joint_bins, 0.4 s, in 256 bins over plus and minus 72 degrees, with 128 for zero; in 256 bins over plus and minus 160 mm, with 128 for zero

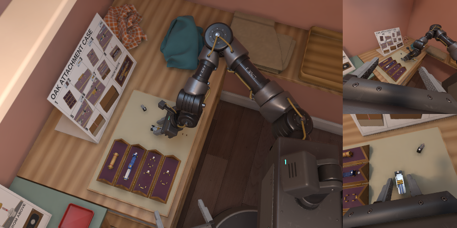R joints 106 49 -123 130 -62 -41 -8, 518 -331 34, 58 -7 -81, -12 -99 0, 38. L joints 125 56 -76 144 -42 1 -44, 387 89 409, 42 -83 -37, -90 -42 -8, 110. Torso joints 632. Camera 381 379 1461, 6 -48 -88, -99 -15 2

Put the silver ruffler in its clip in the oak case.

127 128 128 128 129 128 127 88 128 128 128 128 128 128 128 255 128
